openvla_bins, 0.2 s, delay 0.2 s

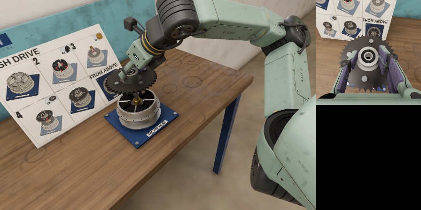R -81 -106 542, -48 24 85, 63 -57 52, 49. Base. Camera 492, -10 -73 -67

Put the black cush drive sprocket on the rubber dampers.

129 133 132 129 126 124 76 128 128 128
